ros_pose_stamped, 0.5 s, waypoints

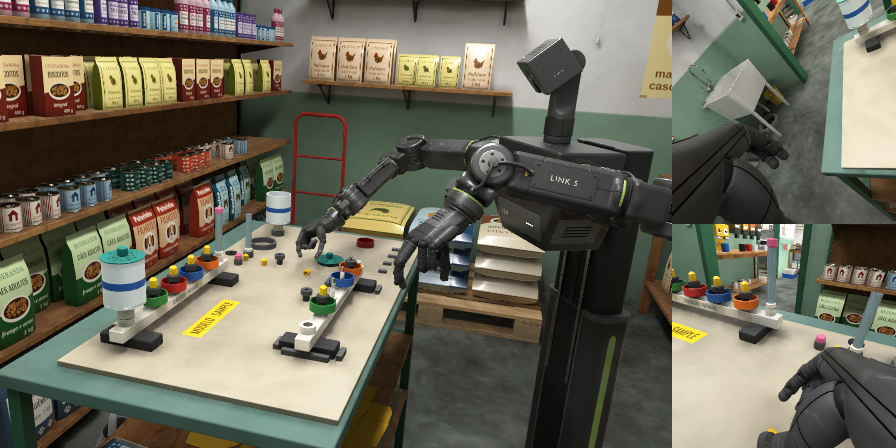R 585 -263 71, 23 54 -81, 91 -41 0, 20, tips 13 17 104, 13 62 105, 6 37 62, -8 34 56, -17 33 50. L 529 409 265, 0 0 -100, -98 -21 0, 69, tips 13 2 105, 20 -80 105, 5 -80 105, -8 -33 55, -18 -33 50. Base. Camera 874 1226 598, -23 -93 -28, -97 22 5
right_pose: {position: {x: 0.5854, y: -0.2633, z: 0.0715}, orientation: {x: -0.798, y: -0.518, z: -0.256, w: 0.169}}
right_gripper: {position: 0.0203}
right_thumb: {thumb_x: 0.0128, thumb_y: 0.0166, thumb_z: 0.1044}
right_index: {index_x: 0.0128, index_y: 0.0620, index_z: 0.1052}
right_middle: {middle_x: 0.0056, middle_y: 0.0368, middle_z: 0.0621}
right_ring: {ring_x: -0.0081, ring_y: 0.0335, ring_z: 0.0558}
right_little: {little_x: -0.0175, little_y: 0.0331, little_z: 0.0497}
left_pose: {position: {x: 0.5288, y: 0.4086, z: 0.2650}, orientation: {x: 0.777, y: -0.630, z: 0.002, w: 0.000}}
left_gripper: {position: 0.0692}
left_thumb: {thumb_x: 0.0131, thumb_y: 0.0018, thumb_z: 0.1045}
left_index: {index_x: 0.0201, index_y: -0.0801, index_z: 0.1052}
left_middle: {middle_x: 0.0051, middle_y: -0.0798, middle_z: 0.1053}
left_ring: {ring_x: -0.0080, ring_y: -0.0334, ring_z: 0.0555}
left_little: {little_x: -0.0177, little_y: -0.0326, little_z: 0.0499}
base: {forward: 0.0000, left: 0.0000, turn_left: 0.000}

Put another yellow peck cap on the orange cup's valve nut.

right_pose: {position: {x: 0.5860, y: -0.2635, z: 0.0691}, orientation: {x: -0.831, y: -0.429, z: -0.314, w: 0.161}}
right_thumb: {thumb_x: 0.0129, thumb_y: 0.0165, thumb_z: 0.1044}
right_middle: {middle_x: 0.0056, middle_y: 0.0361, middle_z: 0.0617}
right_little: {little_x: -0.0173, little_y: 0.0331, little_z: 0.0499}
left_pose: {position: {x: 0.5290, y: 0.4087, z: 0.2648}, orientation: {x: 0.777, y: -0.630, z: 0.002, w: 0.000}}
left_gripper: {position: 0.0690}
left_thumb: {thumb_x: 0.0131, thumb_y: 0.0011, thumb_z: 0.1045}
left_index: {index_x: 0.0200, index_y: -0.0796, index_z: 0.1051}
left_ring: {ring_x: -0.0081, ring_y: -0.0341, ring_z: 0.0548}
left_little: {little_x: -0.0175, little_y: -0.0326, little_z: 0.0500}
base: {forward: 0.0001, left: -0.0001, turn_left: 0.000}
